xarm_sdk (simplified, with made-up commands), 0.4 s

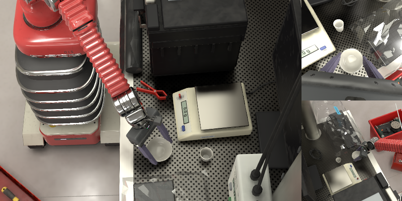R 636 460 40, 27 37 -89, 82 -58 0, 85. Camera 1271 473 1696, -45 -2 -89, 2 100 -4
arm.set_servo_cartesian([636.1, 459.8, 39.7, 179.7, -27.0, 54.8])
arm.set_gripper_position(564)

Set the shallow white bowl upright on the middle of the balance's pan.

arm.set_servo_cartesian([635.1, 459.6, 89.0, 179.7, -27.1, 54.8])
arm.set_gripper_position(487)
